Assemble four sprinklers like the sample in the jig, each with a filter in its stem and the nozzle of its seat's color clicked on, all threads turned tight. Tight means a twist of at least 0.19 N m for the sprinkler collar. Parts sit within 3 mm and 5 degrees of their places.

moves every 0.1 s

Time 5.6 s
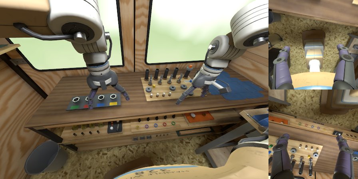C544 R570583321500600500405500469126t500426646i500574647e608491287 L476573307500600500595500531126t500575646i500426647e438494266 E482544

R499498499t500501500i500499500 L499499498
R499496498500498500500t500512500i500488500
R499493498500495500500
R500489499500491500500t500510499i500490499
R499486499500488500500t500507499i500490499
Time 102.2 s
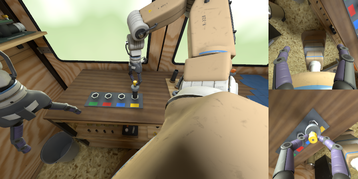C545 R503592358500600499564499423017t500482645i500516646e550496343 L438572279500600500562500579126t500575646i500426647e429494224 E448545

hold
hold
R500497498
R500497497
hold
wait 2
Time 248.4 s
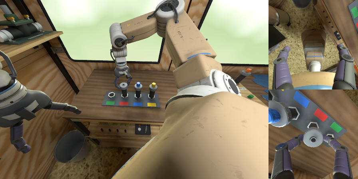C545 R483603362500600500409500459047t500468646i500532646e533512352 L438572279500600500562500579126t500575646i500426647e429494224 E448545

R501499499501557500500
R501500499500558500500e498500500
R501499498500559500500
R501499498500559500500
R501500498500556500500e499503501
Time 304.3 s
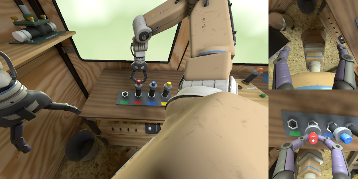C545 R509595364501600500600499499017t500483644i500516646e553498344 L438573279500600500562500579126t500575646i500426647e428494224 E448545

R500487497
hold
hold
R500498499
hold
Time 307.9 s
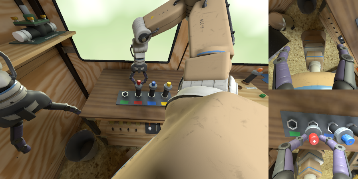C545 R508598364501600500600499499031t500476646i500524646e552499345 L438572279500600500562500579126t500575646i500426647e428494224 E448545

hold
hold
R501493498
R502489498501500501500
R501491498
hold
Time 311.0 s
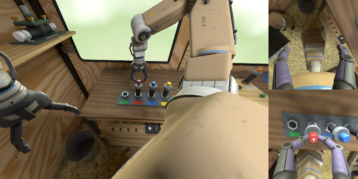C545 R509595364504600504600496499017t500483645i500517645e551497344 L438573279500600500562500579126t500575646i500426647e428494224 E448545

R499498499502500499500
R500498498502500498500
R500499498e495502502
R500499498501500499500e497505504
R500501498501500499500e497507505
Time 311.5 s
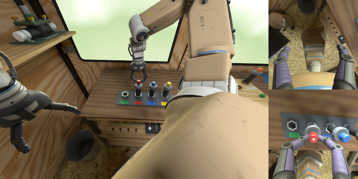C545 R508595364506600506600494499017t500483645i500517645e550497344 L438573279500600500562500579126t500575646i500426647e428494224 E448545

R500503498501500499500e497507505
R500506499e496507505
R501508499e496506505
R501510499e496507505
R501511499
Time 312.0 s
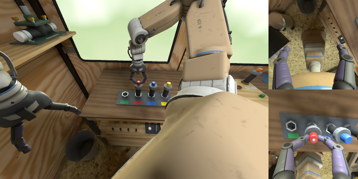C545 R508598364507600507600493499017t500484644i500517645e549500346 L438573279500600500562500579126t500575646i500426647e428494225 E448545

R502509499
R502503498
R502496498
R501488499
R501481498
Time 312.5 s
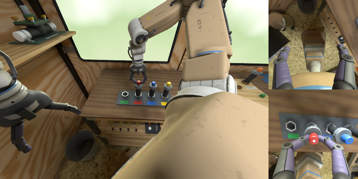C545 R508597364507600506600493499015t500485644i500517645e549499345 L438573279500600500562500579126t500575646i500426647e429494224 E448545

R500479498
R500486497
hold
R500498499
hold
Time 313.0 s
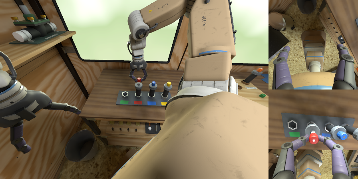C545 R508592364507600507600493499017t500484645i500517645e550497344 L438572279500600500562500579126t500575646i500426647e428494224 E448545

hold
R501501499501500501500
R501503499501500503500
R500506499500500503500
R500508498500500502500
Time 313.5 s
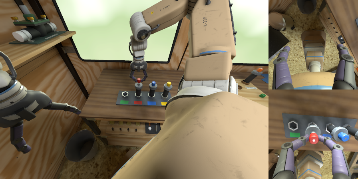C545 R508594364504600507600496499017t500484645i500517645e552498344 L438572279500600500562500579126t500575646i500426647e428494224 E448545

R500508498500500501500
R500507498
hold
hold
R501499499
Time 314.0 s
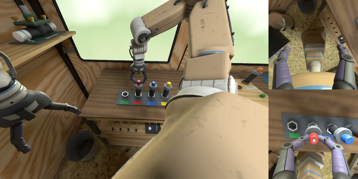C545 R508597364503600507600497499017t500484645i500517645e552500346 L438572279500600500562500579126t500575646i500426647e428494224 E448545

hold
hold
Rt500517493i500474488
Rt500505498i500492497
Rt500499500i500501500
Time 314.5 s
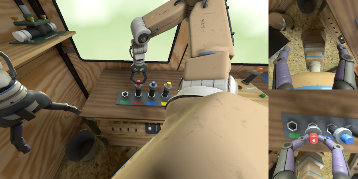C545 R508597364503600507600497499018t500483645i500518645e552500346 L438573279500600500562500579126t500575646i500426647e428494224 E448545

Rt500497500i500503500
Rt500496500i500505500
Ri500503500
Rt500498500
Rt500497501i500502501
Rt500497501i500502501
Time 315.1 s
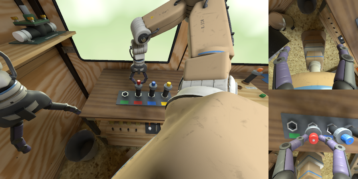C545 R508598364503600507600497499028t500478645i500522646e552500346 L438572279500600500562500579126t500575646i500426647e428494224 E448545

Rt500497501i500502501
hold
Ri500501500
Rt500499500
R500497498
R500492498
R500487499
R501484499498500501500
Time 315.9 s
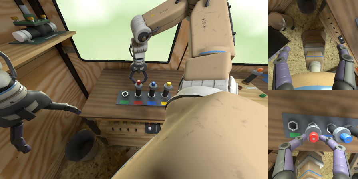C545 R508595364503600507600497499032t500475646i500524646e553499345 L438572279500600500562500579126t500575646i500426647e428494224 E448545

R501484499496500502500
R501486499495500502500
R501490499496500501500
R501494499
hold
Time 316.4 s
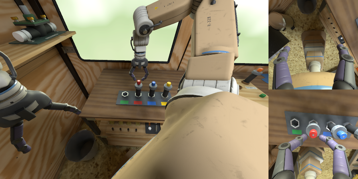C545 R508590364500600501600500499032t500475646i500524646e555498343 L438572279500600500562500579126t500575646i500426647e428494224 E448545

R500498499500500500500
hold
Rt500505500i500495500
hold
Rt500505500
Rt500505500i500495500
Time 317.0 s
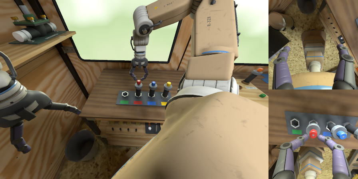C545 R508590364500600500600500499023t500480646i500520646e555497344 L438572279500600500562500579126t500575646i500426647e428494224 E448545

Rt500505500i500495500
Rt500505500
Rt500505500i500495500
Rt500505500i500495500
Rt500505500i500495500
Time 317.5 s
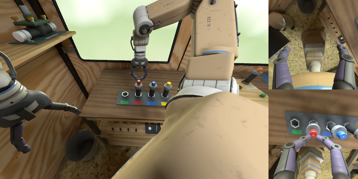C545 R508590364500600501600500499009t500488646i500513647e555497344 L438572279500600500562500579126t500575646i500426647e428494224 E448545

Rt500505500i500495500
Rt500505500i500495500
Rt500505500i500495500
Rt500503500i500495500
Rt500505498i500493497
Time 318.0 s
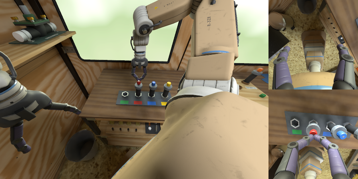C545 R508590364500600501600500499000t500494647i500507647e555497344 L438572279500600500562500579126t500575646i500426647e428494224 E448545

R501498499t500506497i500491496
Rt500505498i500494497
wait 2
R500501499t500504498
R500503499t500503498
R500503498i500495498
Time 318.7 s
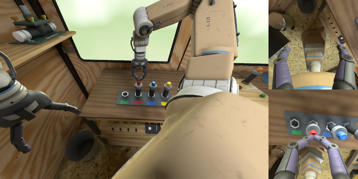C545 R508591364500600501600500499000t500494646i500507647e555498344 L438572279500600500562500579126t500575646i500426647e428494224 E448545

R501503497t500507496i500489495
R501504497t500517491i500475486
R501506498t500526484i500464475
R501507499i500464475
R501509499
